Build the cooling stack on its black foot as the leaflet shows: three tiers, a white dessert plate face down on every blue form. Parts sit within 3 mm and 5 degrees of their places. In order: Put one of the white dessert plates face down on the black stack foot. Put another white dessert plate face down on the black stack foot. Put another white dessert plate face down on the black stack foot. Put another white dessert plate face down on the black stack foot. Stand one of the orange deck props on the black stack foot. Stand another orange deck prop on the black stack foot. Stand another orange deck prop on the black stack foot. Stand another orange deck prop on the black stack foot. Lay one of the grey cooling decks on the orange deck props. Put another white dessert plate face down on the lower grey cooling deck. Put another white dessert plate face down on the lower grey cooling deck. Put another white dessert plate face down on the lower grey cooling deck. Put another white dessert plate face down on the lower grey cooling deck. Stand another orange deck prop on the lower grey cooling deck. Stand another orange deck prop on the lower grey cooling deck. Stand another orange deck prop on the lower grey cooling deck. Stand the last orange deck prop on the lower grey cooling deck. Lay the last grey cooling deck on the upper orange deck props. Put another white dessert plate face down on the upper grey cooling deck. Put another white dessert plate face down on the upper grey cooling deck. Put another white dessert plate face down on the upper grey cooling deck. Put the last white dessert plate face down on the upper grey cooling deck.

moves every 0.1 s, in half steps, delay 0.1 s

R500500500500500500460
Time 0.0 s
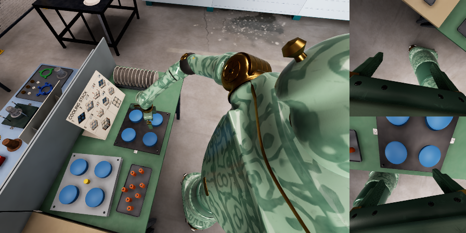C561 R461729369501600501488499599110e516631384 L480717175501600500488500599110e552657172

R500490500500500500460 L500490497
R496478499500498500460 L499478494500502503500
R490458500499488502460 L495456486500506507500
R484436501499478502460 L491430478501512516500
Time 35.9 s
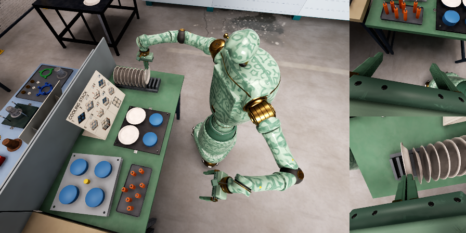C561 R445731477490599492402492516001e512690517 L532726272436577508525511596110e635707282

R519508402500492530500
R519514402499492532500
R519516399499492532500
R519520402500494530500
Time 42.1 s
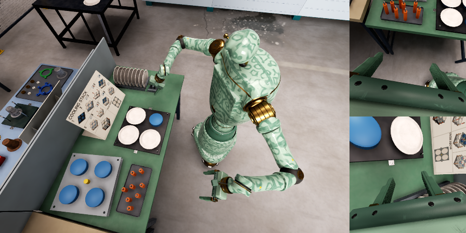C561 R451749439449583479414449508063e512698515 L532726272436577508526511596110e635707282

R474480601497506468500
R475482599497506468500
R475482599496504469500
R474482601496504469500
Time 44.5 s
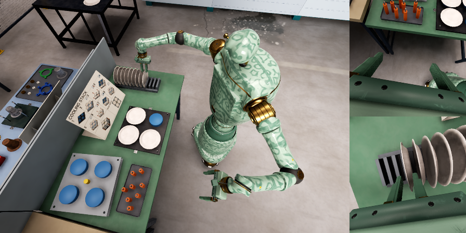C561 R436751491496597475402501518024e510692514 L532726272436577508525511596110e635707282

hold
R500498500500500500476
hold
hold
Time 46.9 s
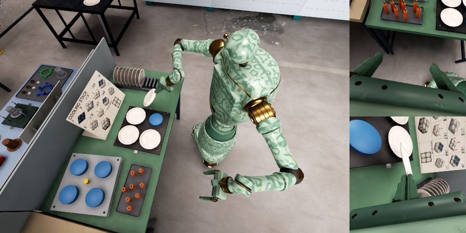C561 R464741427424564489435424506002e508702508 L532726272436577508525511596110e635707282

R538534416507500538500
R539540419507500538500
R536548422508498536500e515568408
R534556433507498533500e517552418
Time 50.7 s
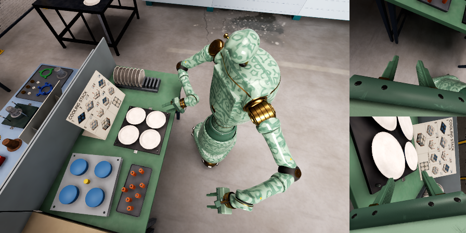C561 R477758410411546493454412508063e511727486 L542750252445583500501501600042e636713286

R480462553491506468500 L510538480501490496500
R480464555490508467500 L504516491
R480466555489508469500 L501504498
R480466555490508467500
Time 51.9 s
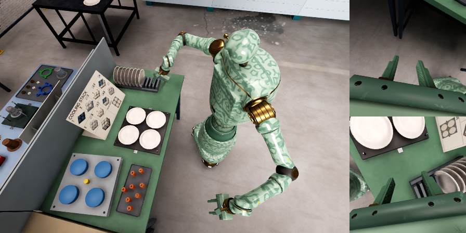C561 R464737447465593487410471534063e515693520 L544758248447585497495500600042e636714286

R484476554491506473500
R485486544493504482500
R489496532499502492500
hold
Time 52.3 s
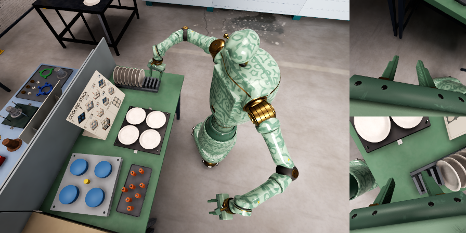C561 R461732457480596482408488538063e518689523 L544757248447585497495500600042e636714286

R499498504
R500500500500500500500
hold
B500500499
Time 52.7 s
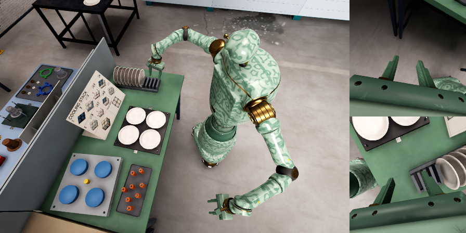C561 R460732459481597482408489538063e518689523 L544757248447585497495500600042e636714286

B503499492
B508498480
L499500502 B514498466
B519497453
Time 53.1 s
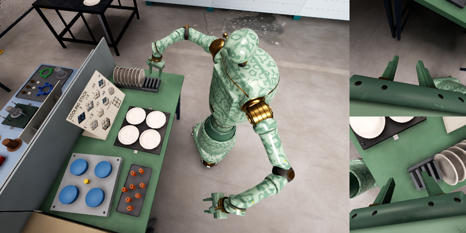C561 R460732467480597483411489544063e521689527 L531757252447585500501500600042e625715284

B522495442
B525494434
B527494430
B528494429
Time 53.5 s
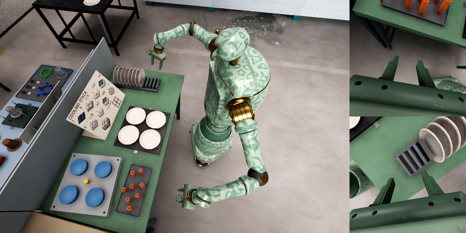C561 R463732493477597488421489560063e535689540 L490757268448585511520500598042e589714281

B528494430
B525495435
B522496443
B518496455
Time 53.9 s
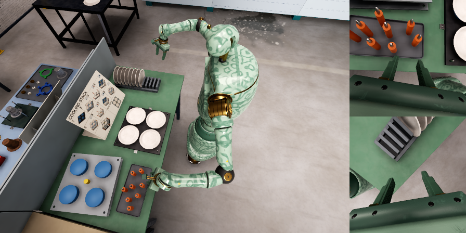C561 R469733515475597492433489574063e547689548 L456758289451585520538500593042e559714284

B513497467
R503498500 B507499481
hold
hold
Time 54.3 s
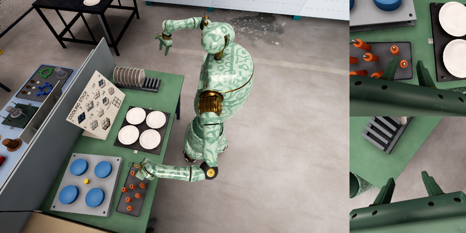C561 R474733526475597494440489579063e556689552 L441758301453585524545500589042e540714288

hold
hold
L500512500
L500528497
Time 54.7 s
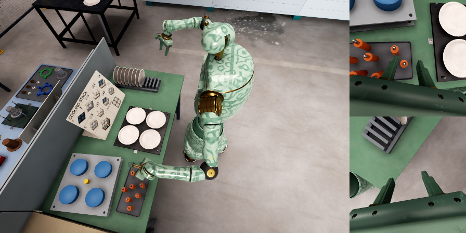C561 R474732525475597494440489579063e556689552 L442758301453585524545500589042e540714289

L497546498
L495558496
L497554498
L500544500
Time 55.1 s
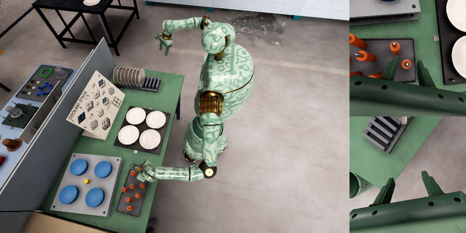C561 R474732525475597494440489579063e556689552 L441770300453585524545500589042e539720292

L502534501500500500500
L502526501
L501516498
hold
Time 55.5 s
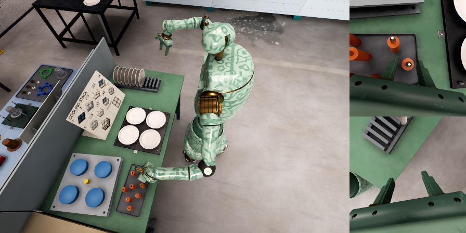C561 R474732525475597494440489579063e556689552 L441776300453585524545500589042e539723294

hold
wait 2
L500498500500500500460
L500498500500500500460
L500500500500500500463
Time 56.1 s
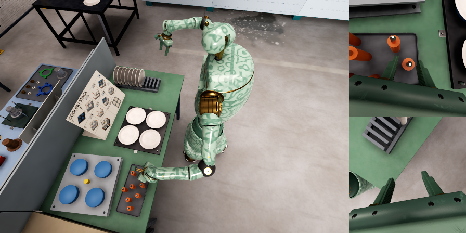C561 R474732525475597494440489579063e556689552 L441776300453585524545500589037e539723294

hold
L502498501
L500484500
L499470504
L492462534
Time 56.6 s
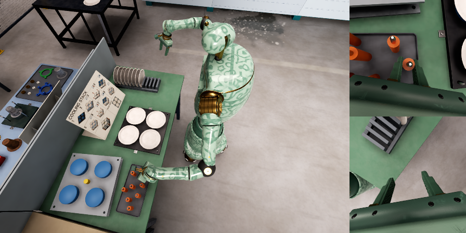C561 R474732525475597494440489579063e556689552 L441774300453585524545500589023e539721292

L482460567e482492497
L475462586e472496501
L471464594e463496502
L473466595e455500506
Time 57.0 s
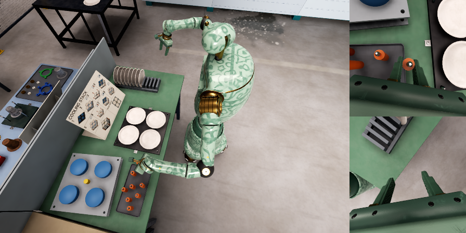C561 R474732525475597494440489579063e556689552 L437766315453585523545500589023e533719292

L473468598e450504513
L473470598e446510522
L473472598e441518531
L472474599e440524540
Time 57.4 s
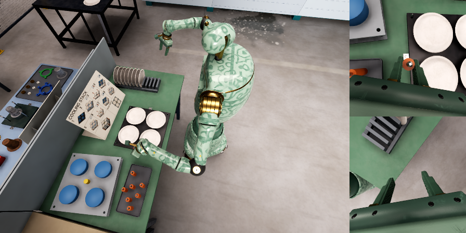C561 R474732525475597494440489579063e556689552 L431760334453585523545500589023e524720295

L472476599e438526548
L472476599e436526557
L472478599
L472480599
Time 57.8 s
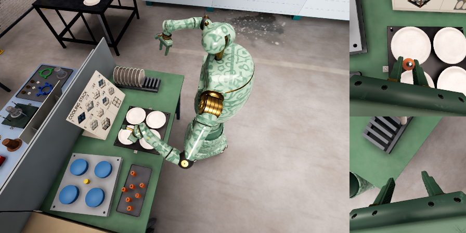C561 R474732525475597494440489579063e556689552 L424755359453585524545500589023e507727309

L472482599
L474484601
L474488601
L472490599
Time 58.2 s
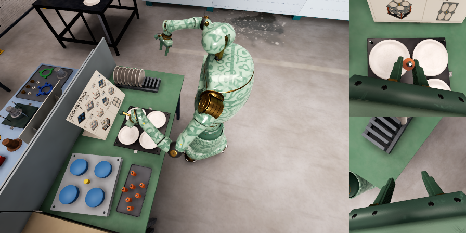C561 R474732525475597494440489579063e556689552 L418751381453585523545500589023e494730326

L472492599e459504590
L472498599
L472504599
L473514598
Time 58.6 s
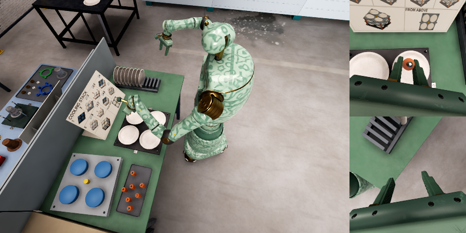C561 R474732525475597494440489579063e556689552 L411751404453585523545500589023e485729347

L476526595
L478542581
L483554562
L492552534
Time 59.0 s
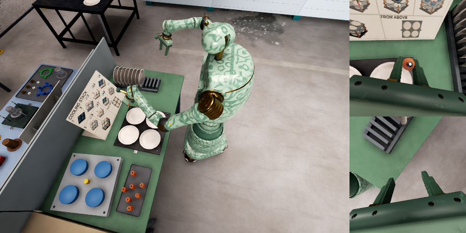C561 R474732525475597494440489579063e556689552 L406757421453585523545500589023e482727360

L497538510
L500522500
hold
hold
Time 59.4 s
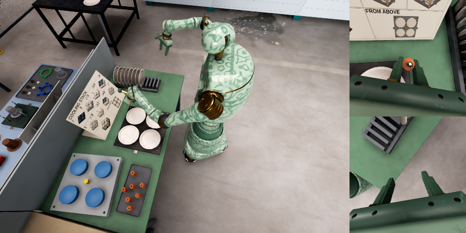C561 R474732525475597494439489579063e556689552 L405765426453585524545500589023e483727364

hold
L504508495
L508516493
L508522493
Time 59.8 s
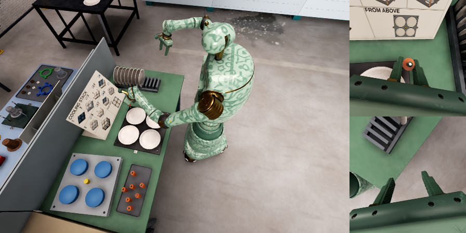C561 R474732525475597494440489579063e556689552 L405766426453585524545500589023e483727364

L508526493
L505526496
L501524498
L500522500
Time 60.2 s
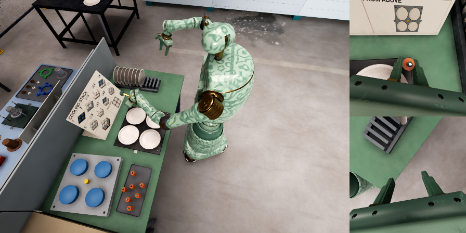C561 R474732525475597494440489579063e556689552 L406772425453585524545500589023e485730363

L503518500
L503508500
hold
L501504498500500500500
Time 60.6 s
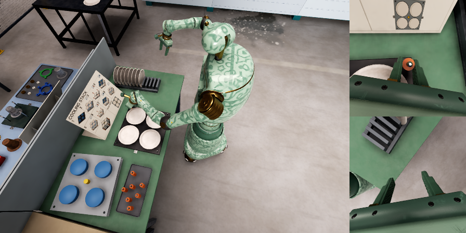C561 R474732525475597494440489579063e556689552 L406775425452585524545500589023e486730363

hold
hold
L500500500
hold
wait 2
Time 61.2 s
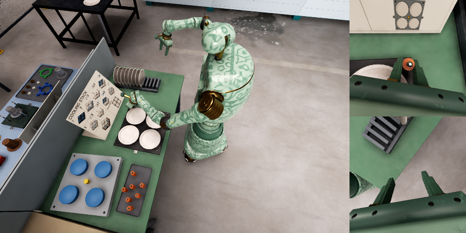C561 R474732525475597494439489579063e556689552 L406775425452585524545500589023e486730363

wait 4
L500498500500500500519
hold
hold
hold
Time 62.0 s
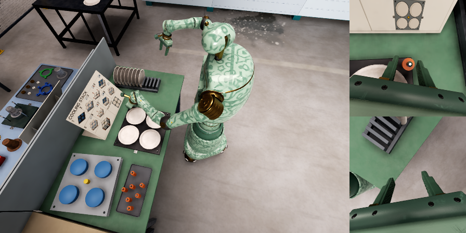C561 R474732525475597494440489579063e556689552 L406775425453585524545500589042e486730363

hold
L501492498
L503480500
L502456497500498500500
L501426488500496500500
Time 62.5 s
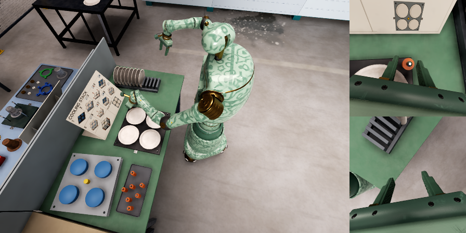C561 R474732525475597494440489579063e556689552 L407772425452585524545500589042e485730362

L505416466500490500500
L509420442500482500500
L512436418500476500500
L515454404498474499500
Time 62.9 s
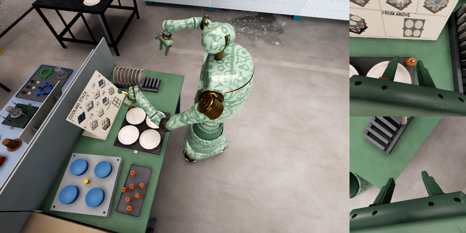C561 R474732525475597494439489579063e556689552 L408754416450584519536500593042e485730356

L516468396498474499500
L517478395500476500500e519510439
L517488392500476500500e522508434
L518494391500474497500
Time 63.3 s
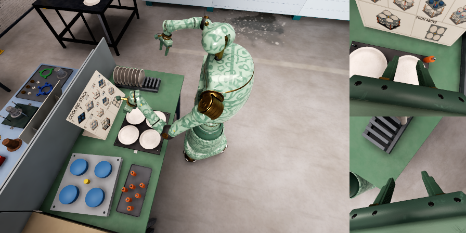C561 R474732525475597494439489579063e556689552 L411748393447584510518500598042e490733342

L518498391500474497500
L519502389500474500500
L519506389500474500500
L519508389498476499500
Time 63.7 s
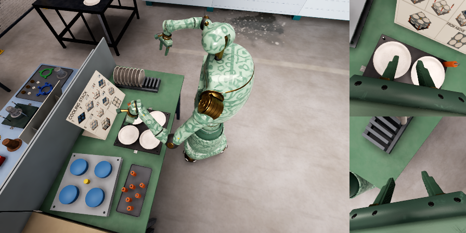C561 R474732525475597494439489579063e556689552 L415747369446584500499500600042e497734329

L518510391498476499500
L519512392498474499500
L518514393500474500500
L520516395500474500500
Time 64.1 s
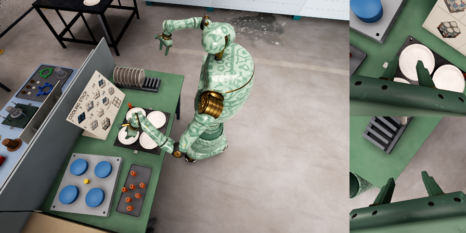C561 R474732525475597494439489579063e556689552 L419750345448585489480500598042e506733316

L521518393498474499500
L520518395498476499500
L520520395500476500500
L520522395500476500500
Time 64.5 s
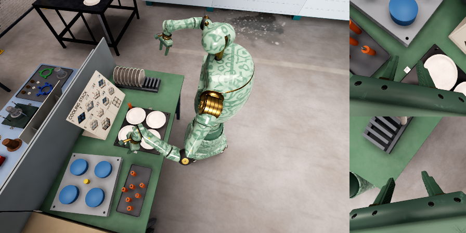C561 R474732525475597494439489579063e556689552 L423753324451585481464500593042e513731309

L519524399500478500500
L518524403500480500500
L515520424498486499500
L510514450497492500500
